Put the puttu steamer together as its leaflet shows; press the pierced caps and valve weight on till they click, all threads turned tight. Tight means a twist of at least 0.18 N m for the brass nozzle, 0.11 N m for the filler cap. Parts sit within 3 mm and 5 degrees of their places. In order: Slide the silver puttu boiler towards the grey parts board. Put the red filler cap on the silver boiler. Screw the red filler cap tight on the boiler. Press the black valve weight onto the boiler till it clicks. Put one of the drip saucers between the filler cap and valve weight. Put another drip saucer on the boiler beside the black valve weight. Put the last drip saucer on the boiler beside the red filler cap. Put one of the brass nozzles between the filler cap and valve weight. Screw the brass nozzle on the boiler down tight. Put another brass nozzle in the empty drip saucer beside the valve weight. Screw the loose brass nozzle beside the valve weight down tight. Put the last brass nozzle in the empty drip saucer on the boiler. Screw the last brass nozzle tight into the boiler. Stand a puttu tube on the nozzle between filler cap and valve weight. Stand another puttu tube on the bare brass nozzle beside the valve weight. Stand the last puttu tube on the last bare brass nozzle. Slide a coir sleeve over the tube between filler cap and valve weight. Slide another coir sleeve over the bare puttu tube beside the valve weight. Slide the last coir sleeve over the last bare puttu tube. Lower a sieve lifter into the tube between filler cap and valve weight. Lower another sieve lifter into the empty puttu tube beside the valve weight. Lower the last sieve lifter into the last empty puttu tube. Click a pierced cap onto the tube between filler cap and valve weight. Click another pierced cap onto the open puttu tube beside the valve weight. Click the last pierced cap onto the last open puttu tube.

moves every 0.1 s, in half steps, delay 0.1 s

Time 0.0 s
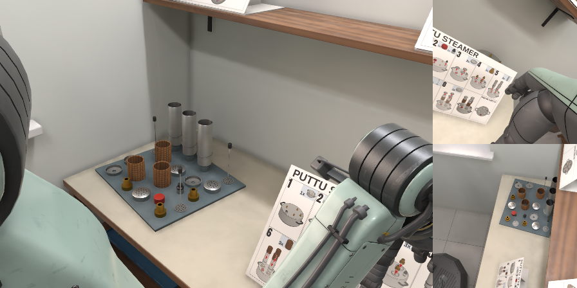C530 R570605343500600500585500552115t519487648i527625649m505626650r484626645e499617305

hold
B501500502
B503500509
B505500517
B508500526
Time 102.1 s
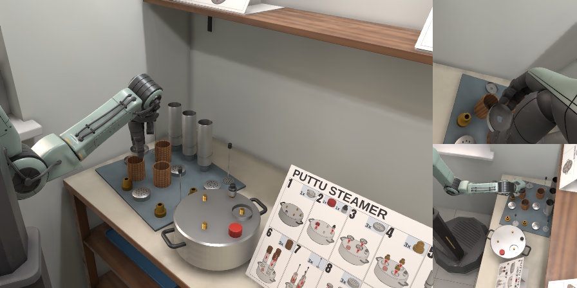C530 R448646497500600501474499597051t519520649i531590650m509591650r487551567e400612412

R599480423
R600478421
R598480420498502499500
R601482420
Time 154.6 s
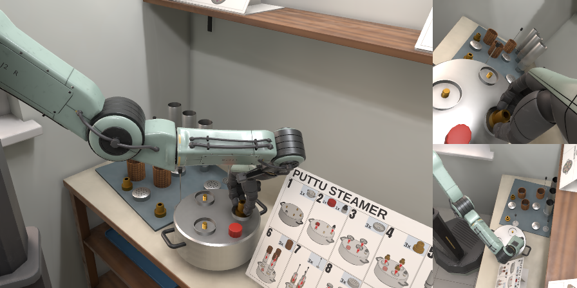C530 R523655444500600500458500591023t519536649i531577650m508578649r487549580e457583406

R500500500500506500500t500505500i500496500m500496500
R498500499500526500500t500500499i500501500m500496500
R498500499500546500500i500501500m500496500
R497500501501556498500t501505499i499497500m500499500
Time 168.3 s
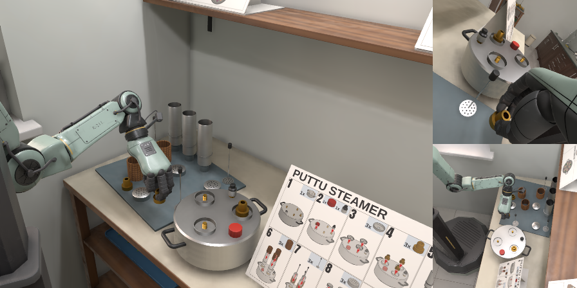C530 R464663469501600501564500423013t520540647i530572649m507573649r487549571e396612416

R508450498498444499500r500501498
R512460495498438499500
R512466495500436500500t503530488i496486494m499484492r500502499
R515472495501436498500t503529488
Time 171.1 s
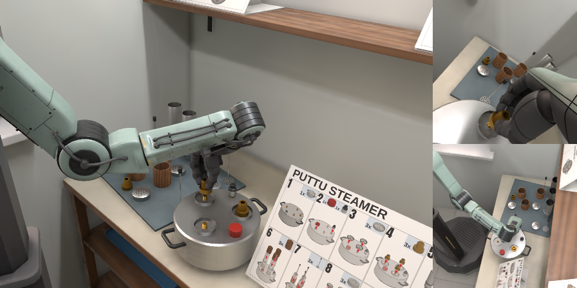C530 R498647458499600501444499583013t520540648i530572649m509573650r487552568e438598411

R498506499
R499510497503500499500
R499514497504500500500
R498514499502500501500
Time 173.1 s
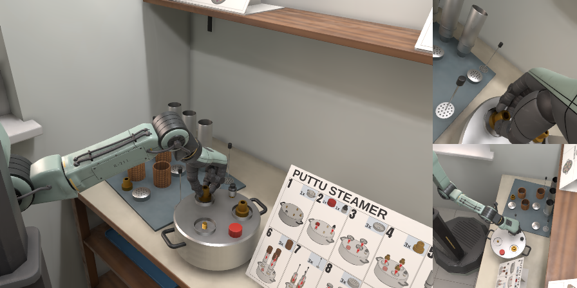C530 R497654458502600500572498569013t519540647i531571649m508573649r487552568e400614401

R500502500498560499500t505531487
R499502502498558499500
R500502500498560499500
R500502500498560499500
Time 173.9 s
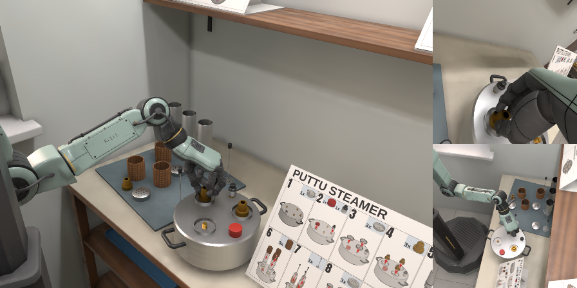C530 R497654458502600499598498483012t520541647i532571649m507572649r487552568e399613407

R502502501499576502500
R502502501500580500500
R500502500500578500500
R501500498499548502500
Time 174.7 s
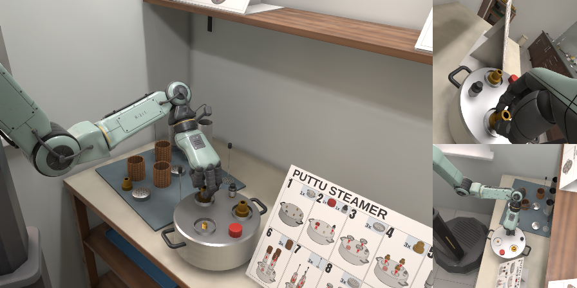C530 R498654459500600497556497417012t520540647i532571649m507572649r487552568e414606424

hold
Rt503523491i497489496m500487494
R499500497502496501500t501508498i499496499m500496498
R499500497502498501500t500499500i500501500m500501500
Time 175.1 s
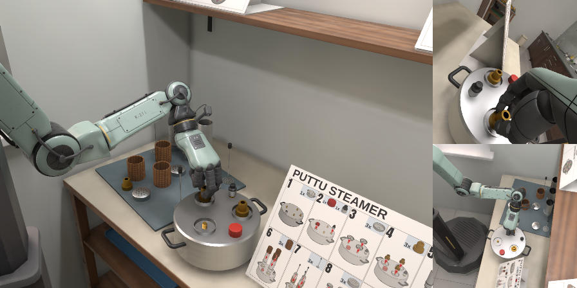C530 R498654459501600497556497417012t520540647i532571649m507572649r487552568e414606424

R498500499500496500500
R498502499502466501500i500501500m500501500
R498502499503432502500t500500499m500501500
R498500496503420502500t500498500i500502500m500502500
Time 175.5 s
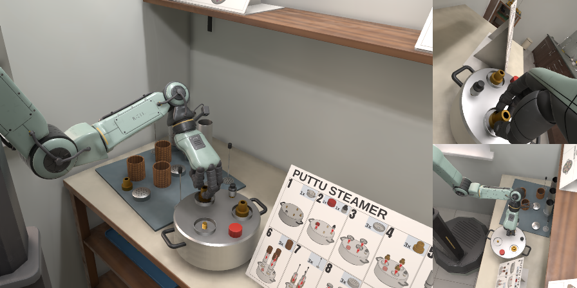C530 R497654459500600498565499424017t520538648i532573649m507574649r487552568e412607421

R499498497503422499500
R500498500503426499500i500501499
R500500500503430499500
R500500500501434498500
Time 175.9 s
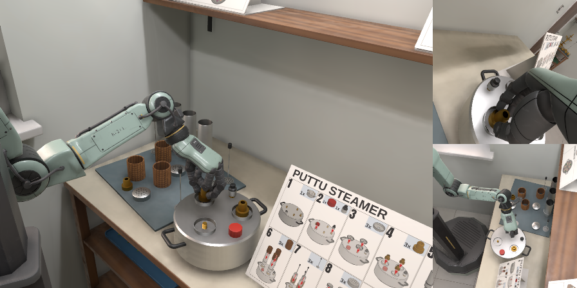C530 R497654458499600499596501473020t520536648i532576649m507576649r487552568e402613409

R498498499501436498500r500500501
R499498497503438499500r500499501
R501498498503440499500r500499502
R503498499503440499500i499500501
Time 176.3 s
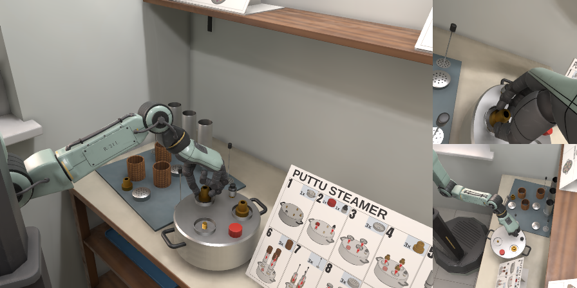C530 R497654458499600499598501522021t520536648i532576649m507576649r487552568e397614403

R503500499502440501500
R501500498500440500500
R500498500500440500500m500501500r500499503
R502498501502442501500
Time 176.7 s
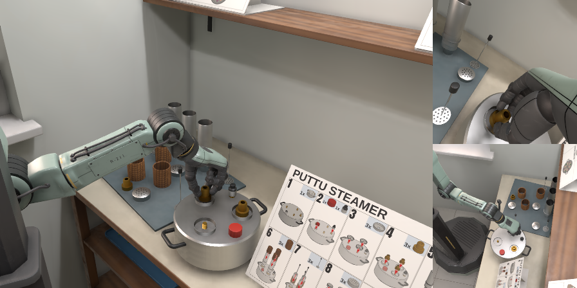C530 R497654458500600499577501564021t520536648i531576650m507576649r487551570e400614401

R503500499502438501500
R503500499502434501500t500499501i500501500m501500500r500499503
R503500499501430503500m501500500r500499505
R503500499499424502500r500499505
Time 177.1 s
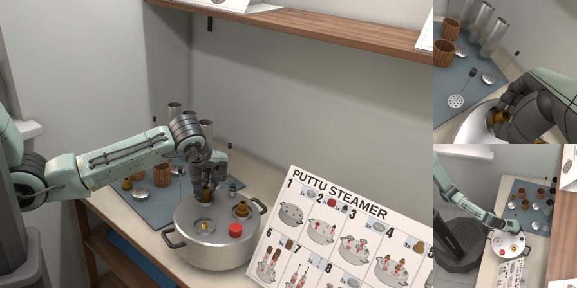C530 R497654458500600500539500592022t520536648i531576650m507577650r487550573e409612402

R503500499499420502500m500501500r500499504
R503500499501416503500
R502498501501412503500
R500498500499420502500m500501501r500500501
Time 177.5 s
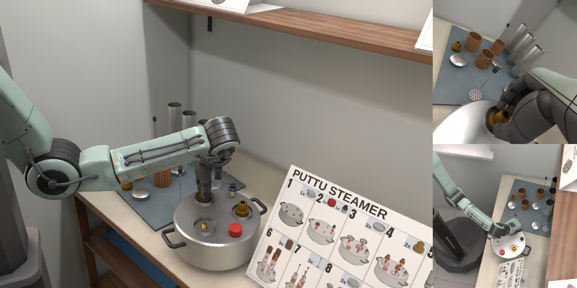C530 R498654457501600500479500598023t520535649i531577650m508577649r487548578e427605406

R499498502499454502500
R499498502499486502500t500499500
hold
hold
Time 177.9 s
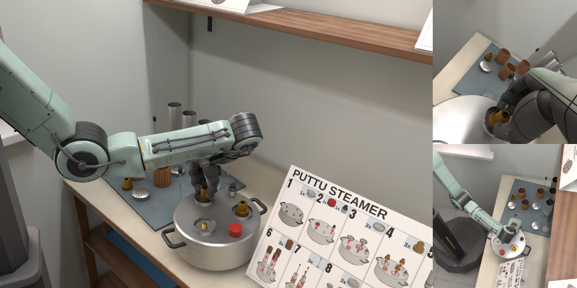C530 R498654458500600501444500583024t520535649i531577650m508578650r487548579e437598410

R501500498497500501500t500502500i500498500m500497500
R501502498498498499500t500505500i500495500m500494500
hold
R497500501500508500500t500505500i499500500m500494500
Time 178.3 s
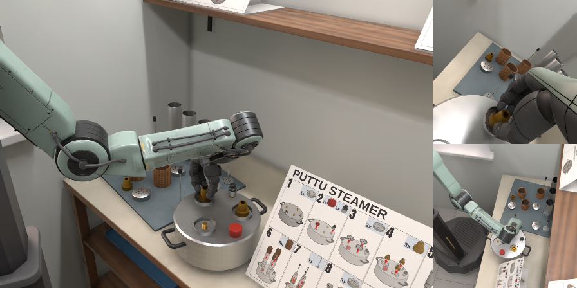C530 R498654458500600500443500582021t520536649i531576650m508576650r487548579e437598410

R498500499500540500500t500504499i499497499m500497499
R499502497500572500500t501514496i499493498m500494497r500500498
R496502495500586500500t503523492i498488496m500491495r500500496
R495500497500586500500t503524491i498487496m499489494
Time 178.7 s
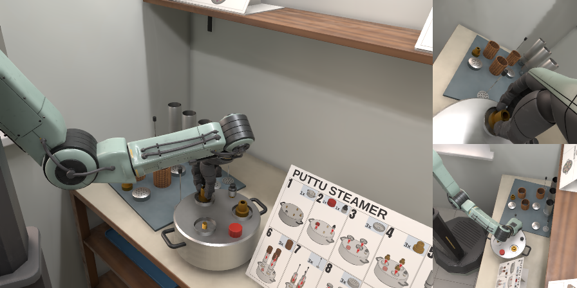C530 R498654458500600499469500595016t519539649i531574650m508573650r487548579e430603407

R497500498500584500500t504524491i498487495m499487494r500500496
R496500500499578497500t505523492i498487496r500500497
R496500500499572497500r500500497
R497500498499568497500r500501497
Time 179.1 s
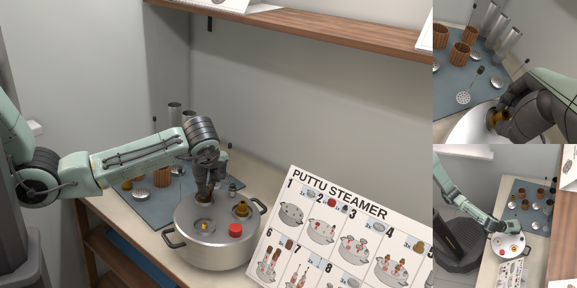C530 R498654457499600499532501595014t518541648i531573650m508573650r487549574e412611403

R497500501499564497500
R497500501498562499500r500501497
R498500499500560500500
R498500499501560498500r500501497
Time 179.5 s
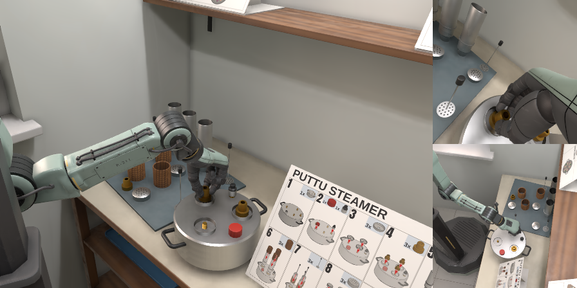C530 R497654458499600500573501568014t519540648i531573650m508573650r487550571e401614401

R497500501498560499500
R497500501498560499500
R497500501498560499500i497486495r499501499
R497500501498562499500
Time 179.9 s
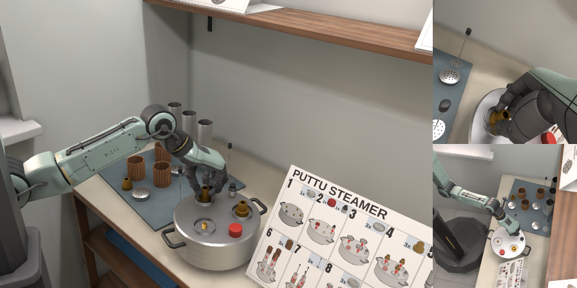C530 R497654458500600500596500528014t519540648i531573650m508573650r487551568e397614402

R499500502498562499500
R500500500497562501500
R500500500499566502500
R500500500500570500500
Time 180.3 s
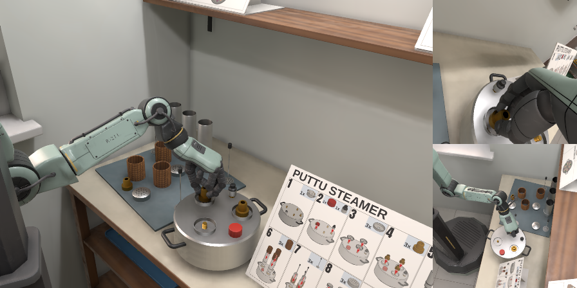C530 R497654458500600500598500481014t519540648i531573650m508573649r486551567e400613407

R500500500500576500500
R500500500499580502500
R500498500497574501500
R500498500497544501500
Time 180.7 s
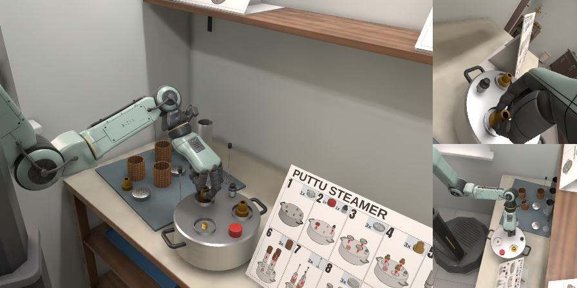C530 R497654458500600501571500430014t519540648i531573650m508572649r486551567e409609418

R500498500499514502500
hold
hold
Rt503517495i499490497m500492497
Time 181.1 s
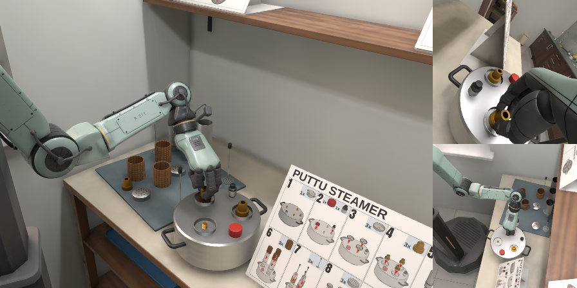C530 R497654458500600499556500417014t519540648i531573650m508572649r486551567e414606423

R500498500500498500500t501505499i500497499m500498499
Rt500499500i500501500m500501500
R500500500500494500500
R500500500500466500500i499501500m500501500
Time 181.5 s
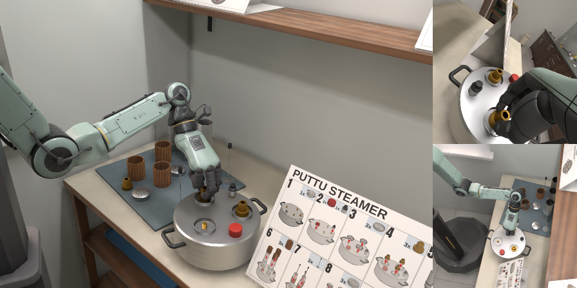C530 R497654458500600499557500418016t519539649i532574650m508573650r486551567e414606423

R498500499502432501500t500500499i499501500
R498500496502420501500t500497500i500503500m500503500
R498498496501424498500m500503499
R498500499501428498500i500502500
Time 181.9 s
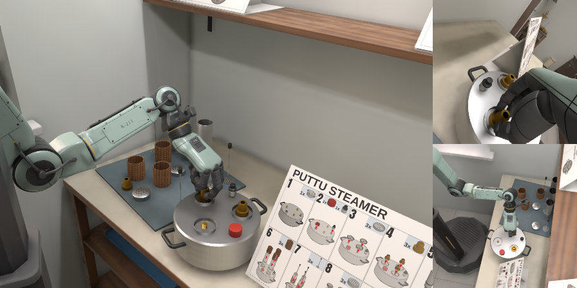C530 R497654458499600499585501448020t520537648i531576650m508575650r486551567e406611414

R500502500500430500500t500499500m500501500r500499503
R500500500502434501500r500498506
R500500500503438499500r501497507
R499500497503440499500r501498507
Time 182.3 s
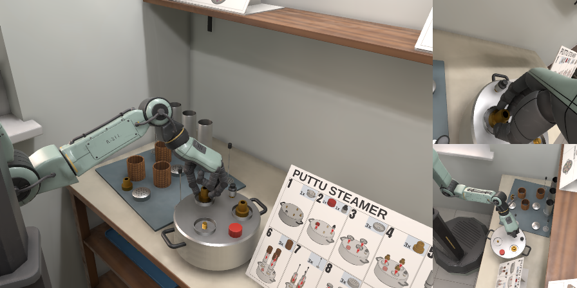C530 R497654458499600499600501499024t519535648i531578650m508577650r486550570e399614405

R499500497503440499500r501499506
R501500498503442499500
R501500498502442501500
R500500500502442501500r500500501
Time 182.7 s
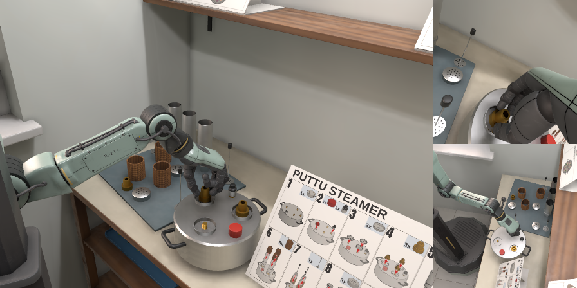C530 R497654457500600499590500543024t519535648i531578650m508577650r487548578e397614402

R500500500502442501500
R503500499500440500500r500500501
R503500499500438500500
R500500500501434503500
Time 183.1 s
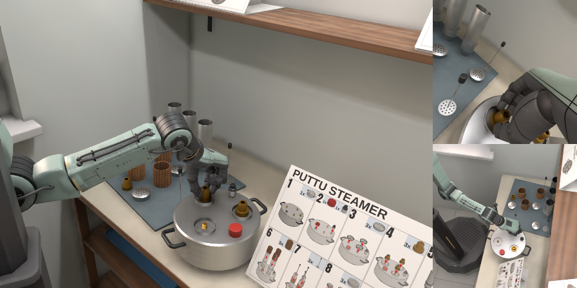C530 R497654457501600499562500579024t519535648i531578650m508577650r487548579e403613402

R500500500501430503500
R503500499501426503500
R503500499499420502500
R503498499499416502500
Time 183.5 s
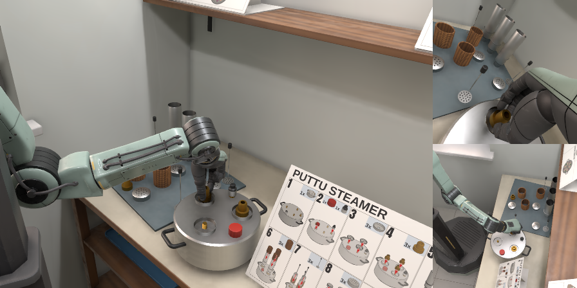C530 R497654457501600500513500599024t519535648i531578650m508577650r487548579e416609404

R502498501498412503500
R501498503498418503500
R499498502501450503500
R498498499499482502500
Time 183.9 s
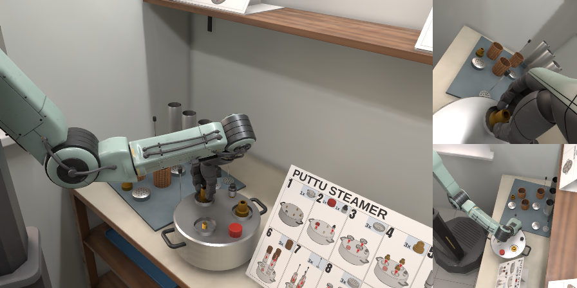C530 R498654457501600500450501587024t519535648i531578650m508577650r487548579e435600409

hold
hold
R500500500t500501500i500497499m500499500
R502502501500498500500t500504500i500494499m500496500
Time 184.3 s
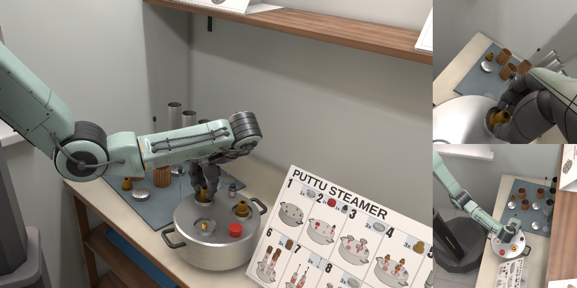C530 R498654457500600500444501583024t519535648i531578650m508577650r487548579e437598410

R502502501500500500500i500494500
R500500500500508500500t500504500m500495500
R498500499500540500500t500501500i500502500m500501500
R498500499500572500500t501508498i499496498m500496498r500500499
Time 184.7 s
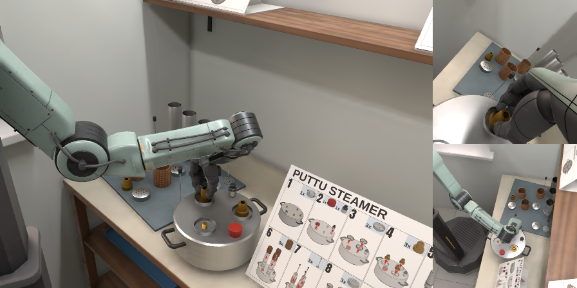C530 R498654458500600500445500584017t519538649i531574650m508575650r487548579e437599410

R497500498500586500500t502517494i498491496m500492496r500500497
R496500500501586498500t503524491i498487496m500488495r500500496
R497500501501582498500
R497500501501578498500t504522492r500500496
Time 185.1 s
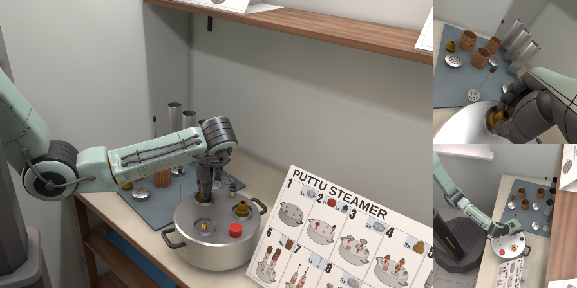C530 R498654457499600499502501600015t518540648i531573649m508574649r487548577e420608404

R497500501499574497500
R497500501498568499500r500500497
R497500501500564500500m499488495r500501497
R499500502501562498500
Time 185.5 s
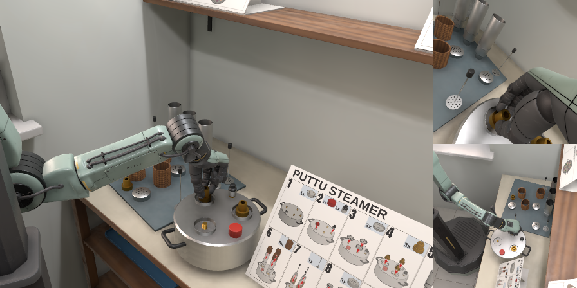C530 R497654457499600500555501583014t518540648i531573650m508574649r487548573e405613402

R499500502499560497500t505522492r500501497
R499498502498558499500
R499498502498558499500r499501498
R499500502498558499500
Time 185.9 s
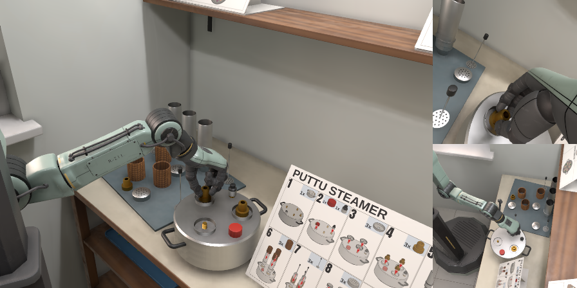C530 R497654458499600500587500550014t519540648i531573650m508573649r487549569e398614401

R499498502498558499500
R499498502498560499500i498488496m499490496r500502499
R499500502500562500500
R499498502500564500500
